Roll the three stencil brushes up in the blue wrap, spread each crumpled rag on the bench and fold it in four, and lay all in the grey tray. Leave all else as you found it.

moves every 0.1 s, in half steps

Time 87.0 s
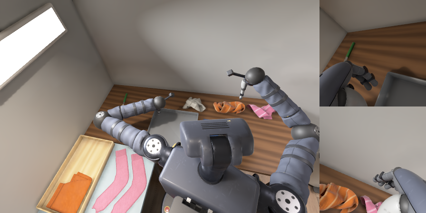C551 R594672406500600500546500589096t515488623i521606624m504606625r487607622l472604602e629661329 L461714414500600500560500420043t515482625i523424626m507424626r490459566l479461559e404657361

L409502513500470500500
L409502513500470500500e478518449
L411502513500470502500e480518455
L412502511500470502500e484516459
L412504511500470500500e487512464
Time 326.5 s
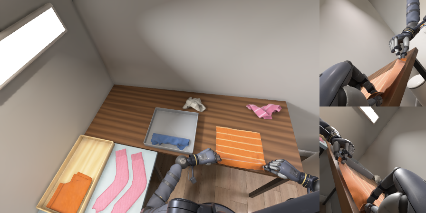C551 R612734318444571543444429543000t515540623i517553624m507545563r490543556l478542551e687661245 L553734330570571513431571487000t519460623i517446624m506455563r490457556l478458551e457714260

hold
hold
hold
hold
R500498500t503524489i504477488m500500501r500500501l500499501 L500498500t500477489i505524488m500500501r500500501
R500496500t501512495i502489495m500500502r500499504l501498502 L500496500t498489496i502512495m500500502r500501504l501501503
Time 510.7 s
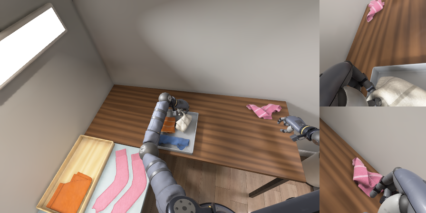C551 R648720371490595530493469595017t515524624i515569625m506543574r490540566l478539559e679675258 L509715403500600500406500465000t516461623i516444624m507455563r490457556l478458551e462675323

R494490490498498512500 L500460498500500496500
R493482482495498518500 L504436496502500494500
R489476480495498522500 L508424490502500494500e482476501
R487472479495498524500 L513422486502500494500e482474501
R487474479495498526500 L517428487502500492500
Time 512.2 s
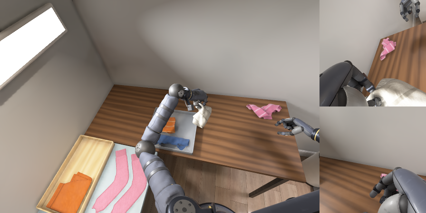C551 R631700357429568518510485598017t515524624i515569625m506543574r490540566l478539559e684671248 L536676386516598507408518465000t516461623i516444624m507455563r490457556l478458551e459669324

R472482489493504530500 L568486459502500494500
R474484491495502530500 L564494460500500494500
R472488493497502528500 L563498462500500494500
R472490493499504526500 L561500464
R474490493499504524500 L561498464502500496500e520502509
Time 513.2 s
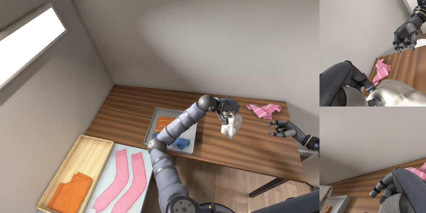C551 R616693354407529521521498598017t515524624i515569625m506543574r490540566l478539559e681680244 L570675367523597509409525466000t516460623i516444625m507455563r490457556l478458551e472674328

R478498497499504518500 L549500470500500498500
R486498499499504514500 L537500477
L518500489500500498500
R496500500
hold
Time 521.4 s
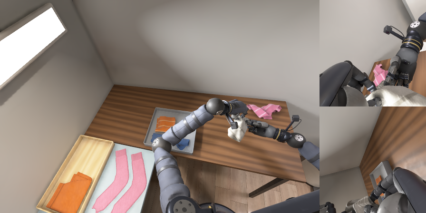C551 R588685363409460514482567572000t515538623i517553624m506545563r490543556l478542550e670687265 L576675363524597509410526466000t517461623i521444625m507455564r490458557l478459552e478675329

Lt498506501i497496500r500503507l501502507
Lt498508502i496494501m499502508r500501507l500501504
Lt499508502i496494501m499500506
Lt500508501i498494501m500500503r500500502l500500502
Lt500504500m500499502r500500502
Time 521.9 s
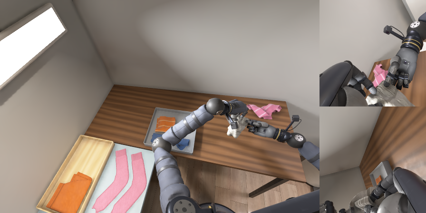C551 R588685363409460514482567572000t515538623i517553624m506545563r490543556l478542550e670687265 L576675363524597509410526466009t515471625i515436626m506457574r490460565l478461557e478675329

Li500498500
Ll500500501
Lt500502500i500498500l500500501
Li500497500
Lt500502500
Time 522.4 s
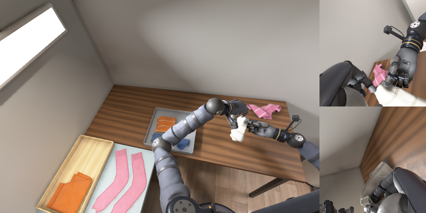C551 R588685363409460514482567572000t515538623i517553624m506545563r490543556l478542550e670687265 L576675363524597509410526466013t515473625i515434626m506456575r490460566l478461559e478675329

hold
hold
hold
L498496500t500503500i500497500
R502502498 L494480500
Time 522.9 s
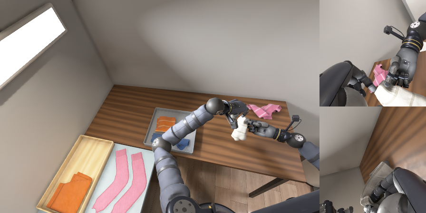C551 R588685363409460514482567572000t515538623i517553624m506545563r490543556l478542550e670687265 L576674363524597509410526466016t515475625i515431626m506456575r490460566l478461559e478675329

R504504498 L488464502
R508504498502500498500 L480458505498498498500t500502500i499498500
R508504498504502496500 L472464509494496494500
R508500498510504492500 L470480511486492489500
R506496498514506489500 L470494511479488485500
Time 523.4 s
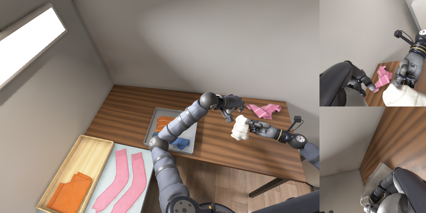C551 R590686363408463513486563576000t515538623i517553624m506545563r490543556l478542550e670687264 L570666365530595503413529460020t515478625i515429626m506456575r490460566l478461559e474672330

R506496498517506487500 L470502511477488481500
R506496498517504487500 L470504511477488479500
R504492496517504487500 L470504511477486481500
R504490498517506487500 L472502511477486481500t500501500i500499500
R504492498517506487500 L472504511477488481500
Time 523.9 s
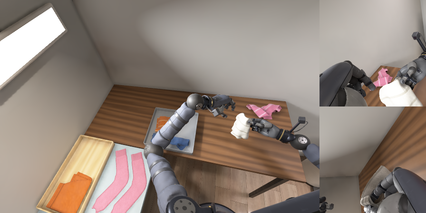C551 R592685362405473513497552585000t515538623i517553624m506545563r490543556l478542550e671687262 L563667367547587488424533444020t515478624i515429626m506456575r490460566l478461559e467678324

R504492498517506487500 L474504511477488481500
R504490498517506487500 L474506509477486481500
R504490498517506487500 L476506509477486481500
R502490498516504489500 L476506509477488481500
R502492500514504489500e506492498 L478508509477488481500
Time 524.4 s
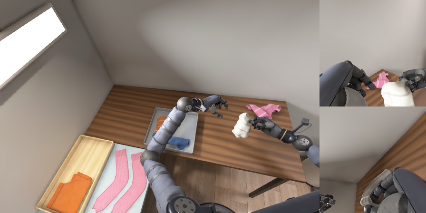C551 R592683362403482514507538592000t516538623i517553624m506545563r490543556l478542550e673686260 L557668369564574477438532428021t515478624i515428626m506456575r490460566l478461559e462684318

R502492500514504489500e508490498 L478510507477486481500
R502492498514506489500 L480512507477486481500
R502494496512504488500 L480514505477488481500
R504492498514504491500 L480518505477488483500
R502492500514504491500 L480520507477486481500
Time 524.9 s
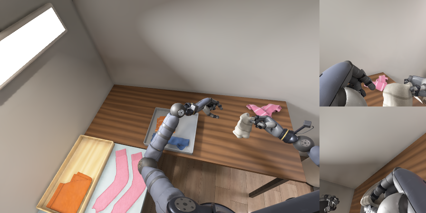C551 R593681362402490517514525596000t516538623i517553624m506545563r490543556l478542550e674684260 L552671371578556472452524415021t515478624i515428626m506456575r490460566l478461559e458690311

R500492500512504490500 L482522507477486481500
R502492498512504488500 L482526505477488481500
R502490498514506489500 L482526505477488481500
R502490498514506489500 L484528503477486481500
R500492498514504489500 L486530503477486481500
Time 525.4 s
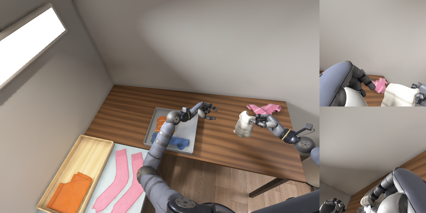C551 R594679361402498520520511597000t516538623i517553624m506545563r490543556l478542550e676682259 L547677372590535473467512406021t515478624i515428626m506456575r490460566l478461559e456697303

R500492498512504490500 L488532504477488481500
R500492500512504490500 L488530504479488483500
R502492500510504492500 L490526502483490485500
R500496498508502494500 L492518500486492489500
L496510500492496494500
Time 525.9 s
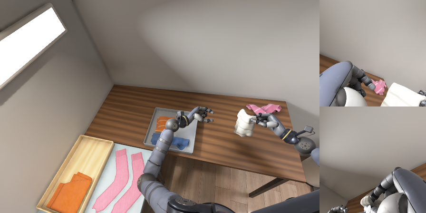C551 R594678361403503523523500597000t515538623i517553624m506545563r490543556l478542550e677680259 L545683373596518477477500403021t515478624i515428626m506456575r490460566l478461559e456702295

R500500500502500498500
hold
hold
hold
hold
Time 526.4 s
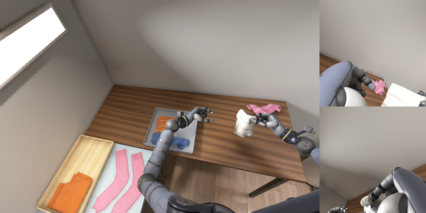C551 R594678361403503523523500597000t515538623i517553624m506545563r490543556l478542550e676680259 L545683373596517477477500403021t515478624i515428626m506456575r490460566l478461559e456703295

hold
hold
hold
hold
hold
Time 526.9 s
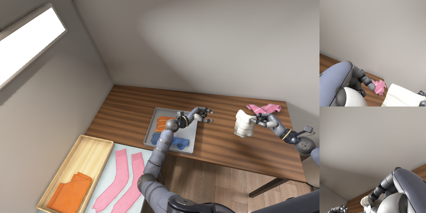C551 R594678361403503523523500597000t515538623i517553624m506545563r490543556l478542550e676680259 L545683373596517477477500403021t515478624i515428626m506456575r490460566l478461559e456703295

hold
hold
hold
hold
hold
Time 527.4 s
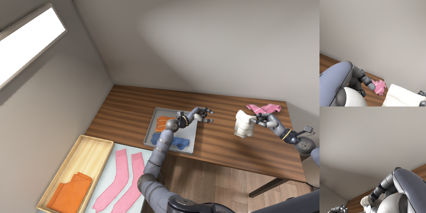C551 R594678361403503523523500597000t515538623i517553624m506545563r490543556l478542550e676680259 L545683373596517477477500403021t515478624i515428626m506456575r490460566l478461559e456703295

hold
hold
hold
hold
hold
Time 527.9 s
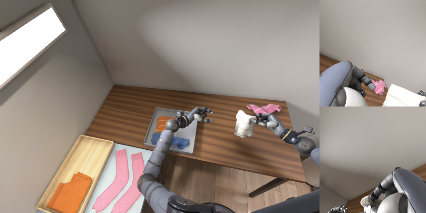C551 R594678361403503523523500597000t515538623i517553624m506545563r490543556l478542550e676680259 L545683373596517477477500403021t515478624i515428626m506456575r490460566l478461559e456703295

hold
hold
hold
hold
hold
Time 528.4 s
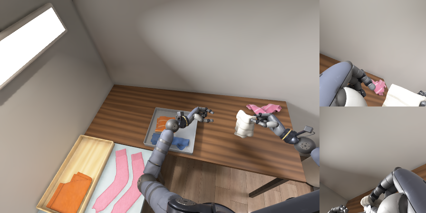C551 R594678361403503523523500597000t515538623i517553624m506545563r490543556l478542550e676680259 L545683373596517477477500403021t515478624i515428626m506456575r490460566l478461559e456703295

hold
hold
hold
hold
hold
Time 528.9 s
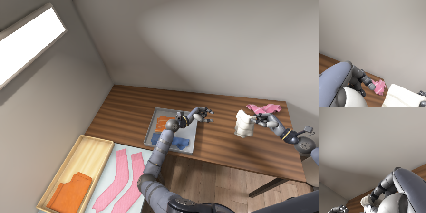C551 R594678361403503523523500597000t515538623i517553624m506545563r490543556l478542550e676680259 L545683373596517477477500403021t515478624i515428626m506456575r490460566l478461559e456703295

hold
hold
R486498503498498494500 L488502506
R472496505498494488500 L476506509
R462494509499492482500 L461510515
R456498510499492480500 L455512516
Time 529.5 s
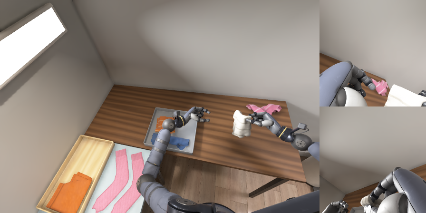C551 R587678363403513519519498598000t515538623i517553624m506545563r490543556l478542550e679668266 L539685375596517477477500403021t515478624i515428626m506456575r490460566l478461559e455702294

R454494512499490476500 L451514518
R446498512497488472500 L445516518
R441496514497488470500 L441516520
R439496514499488470500 L439516522
R439496514499488470500 L439516522
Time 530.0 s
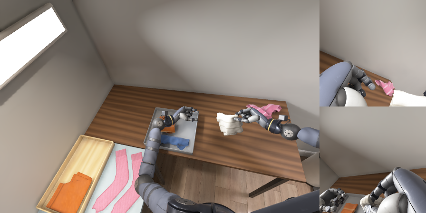C551 R572678365407536508507496600000t516538623i517553624m506545563r490543556l478542550e671637285 L524689381596517477477500403021t515478624i515428626m506456575r490460566l478461559e453702293

R439496514497488470500 L441516522
R439494514497488470500 L441516522
R437494514497488470500 L439516522
R437494514497486470500 L439516522
R435496514499486470500 L441516522
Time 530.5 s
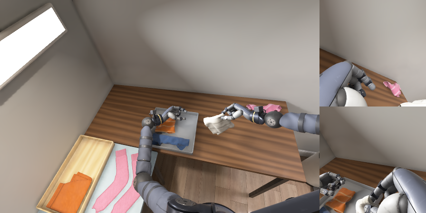C551 R556677369420560497494498600000t516538623i517553624m506545563r490543556l478542550e650615297 L508693386596517477477500403021t515478624i515428626m506456575r490460566l478461559e452699295

R442496512499488472500 L447516520e493482516
R456496508499492478500 L459512516
R472496505499496486500 L474506509
R488500502500498494500 L490502504
hold
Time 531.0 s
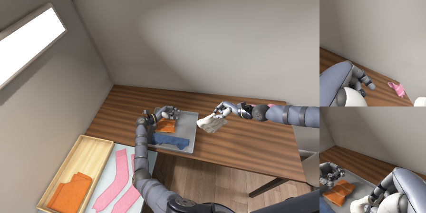C551 R548678370430571492489500599000t516538623i517553624m506545563r490543556l478542550e635606301 L500695389596517477477500403021t515478624i515428626m506456575r490460566l478461559e451696298

R502500500
hold
hold
hold
hold
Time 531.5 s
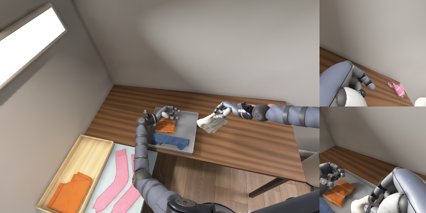C551 R548677370430571492489500599000t516538623i517553624m506545563r490543556l478542550e635606301 L500696389596517477477500403021t515478624i515428626m506456575r490460566l478461559e451696298

hold
hold
hold
hold
hold
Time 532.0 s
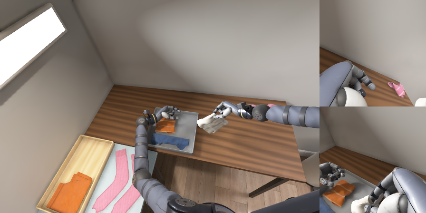C551 R548677370430571492489500599000t516538623i517553624m506545563r490543556l478542550e635606301 L500696389596517477477500403021t515478624i515428626m506456575r490460566l478461559e451696298

hold
hold
hold
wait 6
L506498492t500501500i500498500
L515494483t500503500i500497500
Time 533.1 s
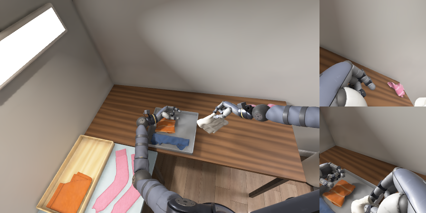C551 R548678370430571492489500599000t516538623i517553624m506545563r490543556l478542550e635606301 L501695388596517477477500403022t514479624i515427626m506456575r490460566l478461559e451697298

L525492475
L531492469t501503500i500498500
L535494469t501503500i500497500
L537496471
L539498473t500503500i500497500
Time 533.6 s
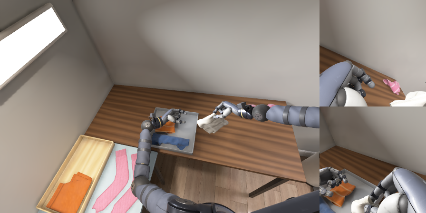C551 R548677370430571492489500599000t516538623i517553624m506545563r490543556l478542550e635606301 L510694381596517477477500403028t515483624i515423626m506456575r490460566l478461559e450700291

L539502475
L541506478t500502500
L541508478i500499500
L535508483t500501500
L524508489
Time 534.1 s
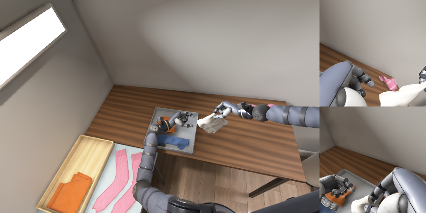C551 R548677370430571492489500599000t516538623i517553624m506545563r490543556l478542550e635606301 L520696376596517477477500403031t515485624i515421626m506456575r490460566l478461559e451703287

L512504494
hold
hold
L506500498
L514502497
L522504495
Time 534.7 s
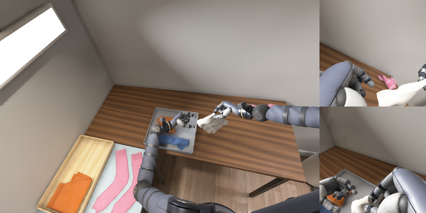C551 R548677370430571492489500599000t516538623i517553624m506545563r490543556l478542550e635606301 L522696375596517477477500403031t515485624i515421626m506456575r490460566l478461559e452704286

L528504495
L530504495
L530504495
L524502495
L518502497
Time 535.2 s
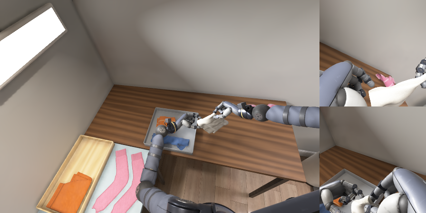C551 R548677370430571492489500599000t516538623i517553624m506545563r490543556l478542550e635606301 L529697374596517477477500403031t515485624i515421626m506456575r490460566l478461559e454706286

hold
hold
hold
Lt500497500i500504500
Lt501488498i501512498m500500498r500500498l501500499
Lt500496499i500504499m500500499r499500500l501500500
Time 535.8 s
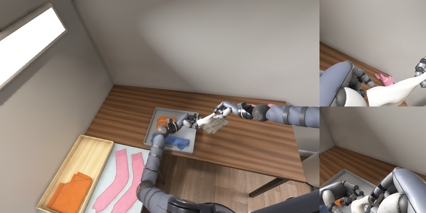C551 R548677370430571492489500599000t516538623i517553624m506545563r490543556l478542550e635606301 L530697374596517477477500403025t515482624i515426626m506456574r490460566l479461559e455706287

Lt501488498i501512498m500500498r500500498l500500499
Lt499501501i499501501m500500501r500500501l500500501
Lt499499501
Lt500496500i500504499m500500501
Lt501483496i502517495m500500497r500500497l500500498
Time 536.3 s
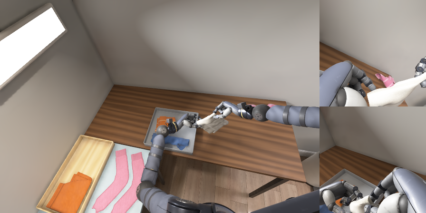C551 R548677370430571492489500599000t516538623i517553624m506545563r490543556l478542550e635606301 L530697374596517477477500403016t515476624i515432625m506456574r490460566l479461560e455706287

Lt503473492i504527491
Lt503475491i504524491m500500497l501500497
Lt502481492i503517492m500500497r500500497l501499498
Lt502480492i502518492m500500497l501499498
Li501519491m500500497r500500497l500500498
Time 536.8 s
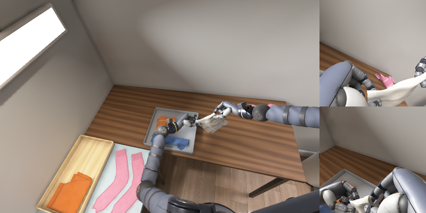C551 R548677370430571492489500599000t516538623i517553624m506545563r490543556l478542550e635606301 L530697374596517477477500403000t516462622i517446622m506456569r490460562l479460556e455706286

Lt502479491i503521491m500500497r500500497l500500498
Lt503477490i504522490m500500497l500500498
Lt503476490i504523489m500500497r500499497l500499498
Lm500500497l500499498
Lt503474489i504523488m500499498l500499498
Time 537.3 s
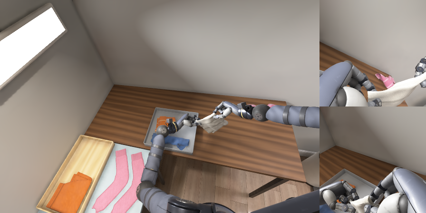C551 R548677370430571492489500599000t516538623i517553624m506545563r490543556l478542550e635606301 L530697374596517477477500403000t516463623i517446623m506456564r490459558l478459552e455706286

Li504524488r500499499
Lm500499499
Lt503474488i505525487r499499499
Lt503473488i505525487r499499499
hold
Lr500499499
Li505526487
Lt503472487
Li505526486
Lt503471487i505526486
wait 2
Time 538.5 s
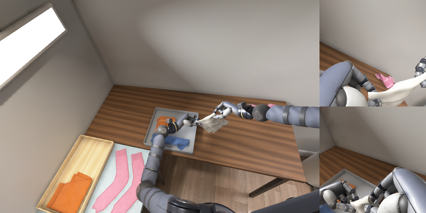C551 R548677370430571492489500599000t516538623i517553624m506545563r490543556l478542550e635606301 L530697374596517477477500403000t516463624i517447624m506455562r490457556l478459551e455706286

Re510510500 Li505527486
Le492496502
Lt503470486
Re516516503 Li505527485
hold
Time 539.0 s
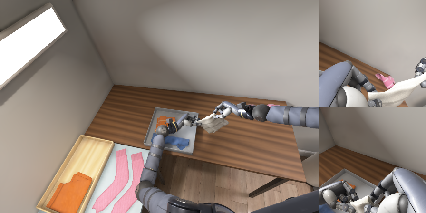C551 R548677370430571492489500599000t516538623i517553624m506545563r490543556l478542550e637608301 L530697374596517477477500403000t516463624i517447625m506455562r490457556l478459551e454705287

R500500500e528536505
Re538554505
Re540566505
Re536568503
Re532574503
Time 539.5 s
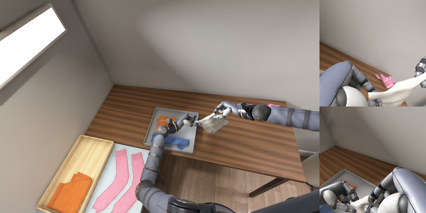C551 R548677370430571492489500599000t516538623i517553624m506545563r490543556l478542550e646622303 L530698374596517477477500403000t516463624i517447625m506455562r490457556l478459551e454705287

Re526576503
Re522580501
Re514578501
Re508574500
R496502506502502500500 L492496508502500504500
